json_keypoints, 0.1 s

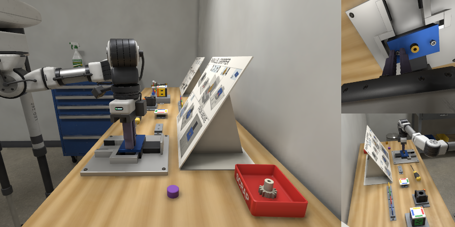R 747 -157 851, 1 -1 -100, -7 100 -1, 10. Base. Camera 936 -595 1065, -18 94 -28, 98 18 -1
{"arm": {"points": [746.5, -156.2, 971.4, 748.4, -171.7, 851.5, 746.4, -142.3, 851.3]}, "base": [0.0, 0.0, 0.000]}

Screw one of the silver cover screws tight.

{"arm": {"points": [745.4, -156.5, 970.4, 741.5, -166.7, 850.4, 750.2, -148.7, 850.3]}, "base": [0.0, 0.1, 0.000]}
